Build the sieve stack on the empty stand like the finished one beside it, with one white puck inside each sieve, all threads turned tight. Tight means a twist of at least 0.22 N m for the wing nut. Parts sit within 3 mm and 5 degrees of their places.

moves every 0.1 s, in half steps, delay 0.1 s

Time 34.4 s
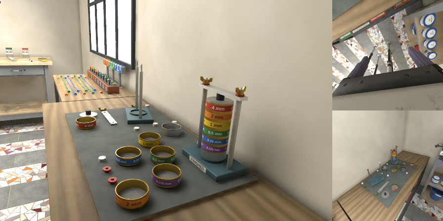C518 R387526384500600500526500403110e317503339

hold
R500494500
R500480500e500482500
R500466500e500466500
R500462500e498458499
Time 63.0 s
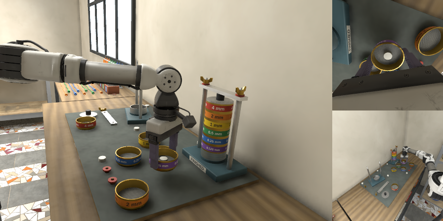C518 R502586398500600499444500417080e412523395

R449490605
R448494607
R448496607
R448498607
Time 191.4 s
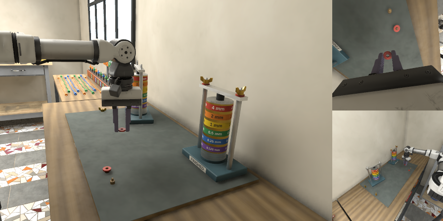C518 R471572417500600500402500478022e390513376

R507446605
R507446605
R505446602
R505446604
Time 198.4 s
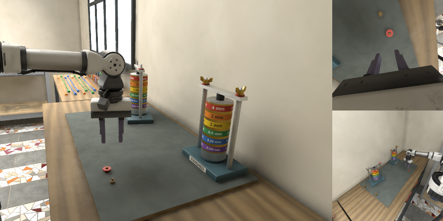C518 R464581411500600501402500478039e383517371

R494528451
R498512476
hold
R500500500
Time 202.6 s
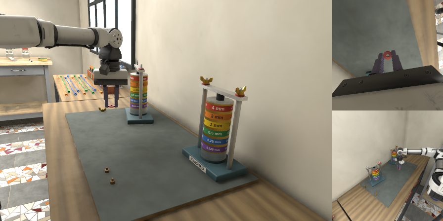C518 R456566450500600500402500478022e397505384

R497454607500500500500
R506454606
R510454606
R515454605
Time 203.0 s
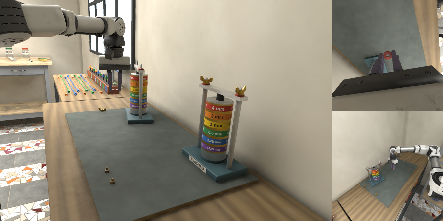C518 R455555475500600500402500478022e409499398

R519454605
R521454606
R523454606
R523454606
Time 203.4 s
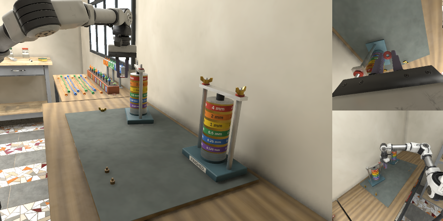C518 R458547494500600500402500478022e418495417

R524454604
R522456604
R522454604
R522454604
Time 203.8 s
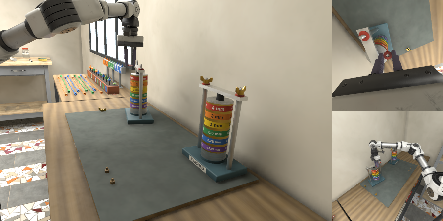C518 R464536518499600500402499479022e424492439

R520458597
R515468576
R512478549
R507490522
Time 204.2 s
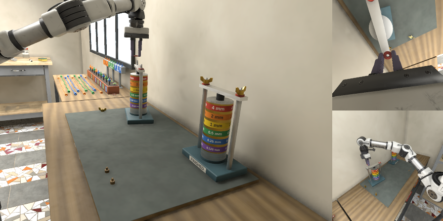C518 R468528538499600500402499478022e423491462

hold
R502500501
R500500500
hold
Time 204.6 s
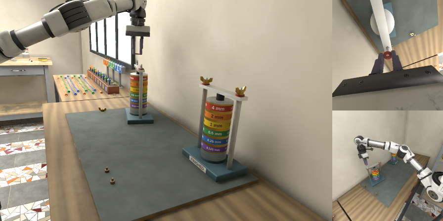C518 R469527541500600500402500478022e423491466

hold
hold
R500510500
R500522500
R501528498
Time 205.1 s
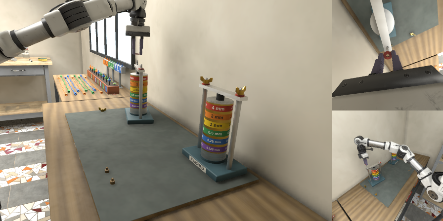C518 R468527541500600500402500478022e423491466

R501526498
R501520498
R500516500
R500514500
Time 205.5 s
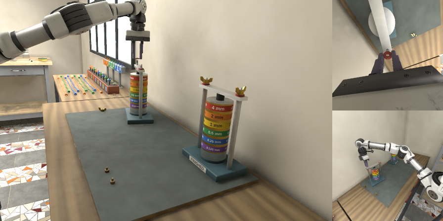C518 R468532540500600500402500478022e424493464

R500512500
hold
R500502500
hold
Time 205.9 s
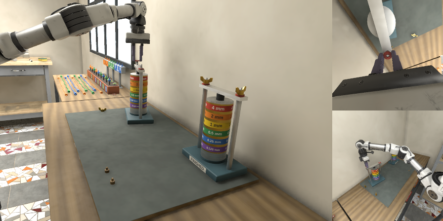C518 R469535540500600500402500478022e425494464

hold
R500512500
R500522500
R500522500
R500514500500500500514
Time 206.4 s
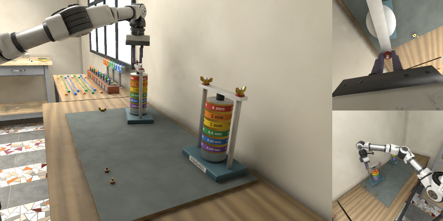C518 R469538540500600500402500478022e425495463

hold
R500502500
hold
hold
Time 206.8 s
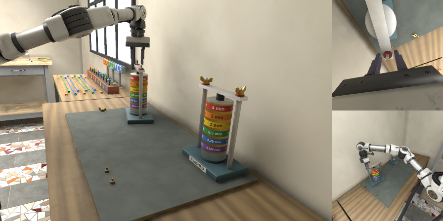C518 R469539540500600500402500478036e425496463

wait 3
R499486502
R498476506500498500504
R495488519496496499500
R494512530491494497507
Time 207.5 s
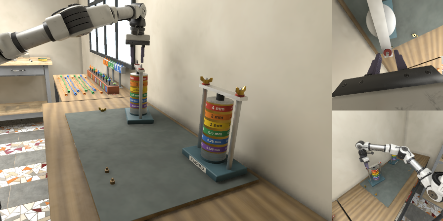C518 R468536541500600500402500478036e425495464

R492534533488492498500
R493546531490492498505
R492562533491492497500
R490578539489490496504
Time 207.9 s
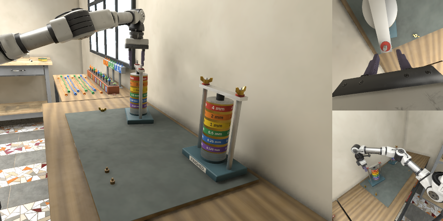C518 R467543548502600492404500473048e424497472

R491590543487488495500
R491598543485486495503
R493602536486486493500
R494604528486486493500
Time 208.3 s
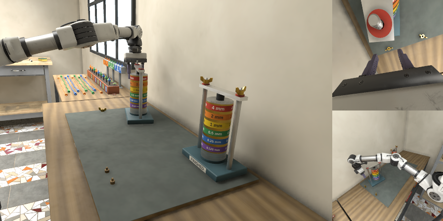C518 R465562556506598483407499464055e423506483

R498604516488488493500
R498600510488488493500
R501578504491492495500
R499550502493494495500
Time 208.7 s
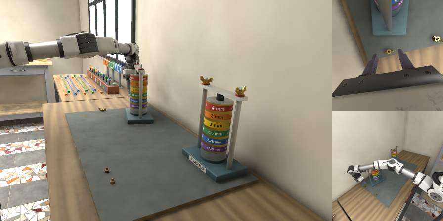C518 R464583559512596474410500456055e422516491

R503522499
hold
hold
hold
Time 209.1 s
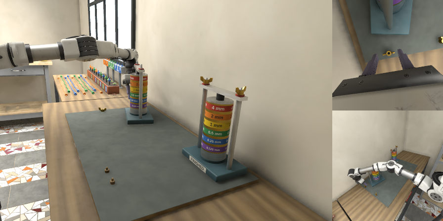C518 R465587559514595472411500455055e422519493

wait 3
R499514502
R497530501500502500500
R497544501
R500546500500502500500
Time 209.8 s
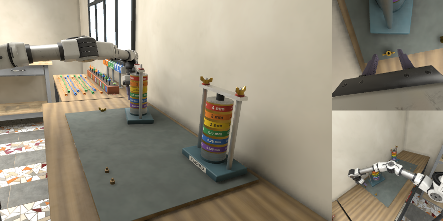C518 R464589560514595473411500455055e422521493

R500542500
R500534500
R500520500
hold
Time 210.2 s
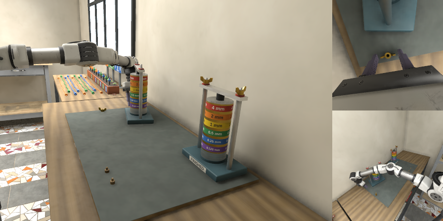C518 R464598560514595472410500456055e422525494

hold
R500500500500500500460
R500500500500500500460
R500500500500500500460
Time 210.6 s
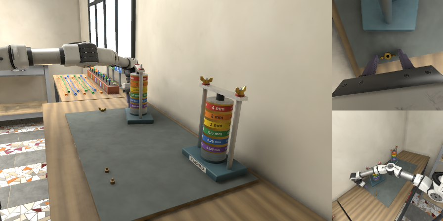C518 R464599560514595472410500456052e422526494

R500500500500500500460
R500500500500500500490
R500500500500500500490
R500500500500500500490
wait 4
R498484499
R495466496
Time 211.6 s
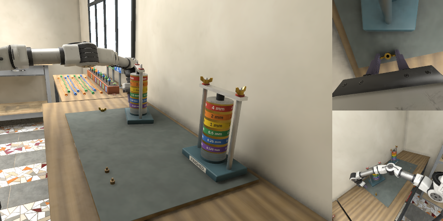C518 R464599560514595472410500456040e422526494

R482446479500492500500
R464440457499484502500
R449452437499478502500
R434476423499474502500
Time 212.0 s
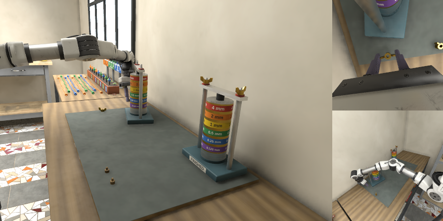C518 R459589554516595474414500449040e425518487

R428494416499470502500
R427500414499470502500
R429500415497470501500
R428500416497470501500
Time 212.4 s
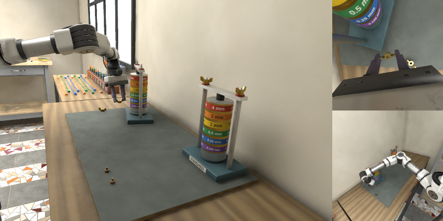C518 R445587538521595478426500433040e429509466

R429502419500472500500
R433502422499474502500
R450500439499478502500
R467502462499486502500
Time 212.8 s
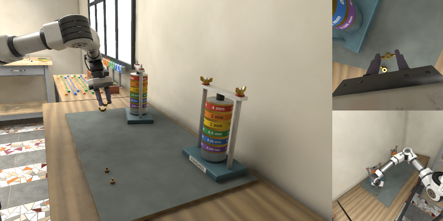C518 R431587522525595482441500420040e429503449

R483502481
R494500494500498500500
hold
hold
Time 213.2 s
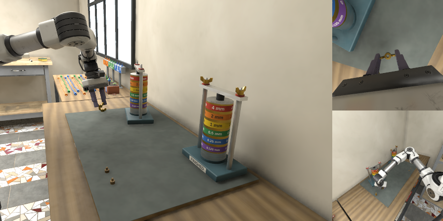C518 R428587518526595483444500417040e428502444

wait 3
R500514500
R500528500
R499540502
R499544502
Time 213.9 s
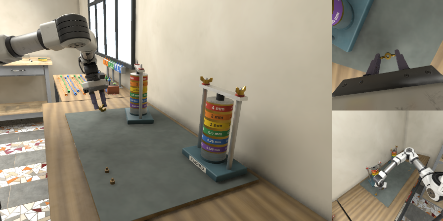C518 R428590518526595483444500417040e428503445

R500538500
R500528500
R500520500
R498516499500500500515
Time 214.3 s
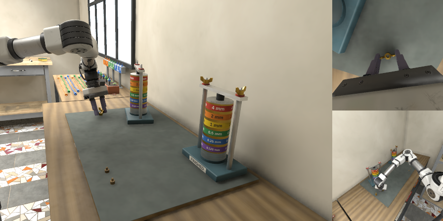C518 R428598519526595483444500417040e430507446

R500508500
hold
R500502500
hold
